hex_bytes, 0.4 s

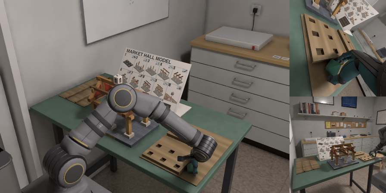R 188 784 861, 0 100 0, 7 0 100, 44, tips 13 11 105, 18 68 105, 3 68 106. Base. Camera 803, 0 48 88, 100 0 0

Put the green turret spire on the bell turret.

7F07FA8117E48087E497E8018478008007BF80D8007A1801800800800
